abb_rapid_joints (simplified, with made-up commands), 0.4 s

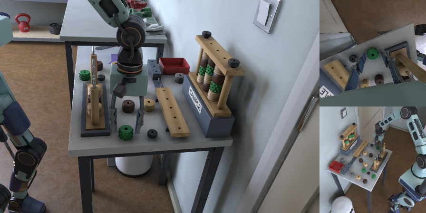R joints 18 52 20 91 -24 41 -93, 570 -41 44, -1 0 -100, -96 -27 1, 54. Torso joints 417. Camera 726 -631 541, -9 82 -57, 98 19 11
MoveAbsJ [18.2,51.9,19.7,91.5,-23.6,41.1,-93.1], v10, fine, tool0;
g_MoveTo 54.4;
Set_torso [417.1];

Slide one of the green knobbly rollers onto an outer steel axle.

MoveAbsJ [17.9,52.7,19.3,91.5,-23.8,40.3,-92.6], v20, fine, tool0;
